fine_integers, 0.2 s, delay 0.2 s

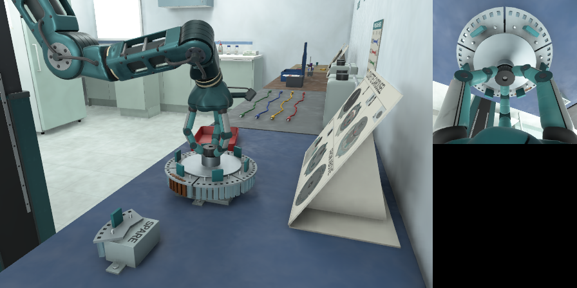R 473 177 105, 0 -1 -100, 12 -99 1, 30, tips 0 -23 152, 20 12 152, -20 12 152. Camera 797 -429 350, -43 84 -33, 89 45 0
47280,17659,10468,31282,1897,40,2991,0,-2300,15156,2015,1163,15195,-2035,1175,15154

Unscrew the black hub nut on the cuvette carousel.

47187,17662,10650,30287,8462,-10,3391,0,-2542,15145,2227,1328,15212,-2246,1339,15174
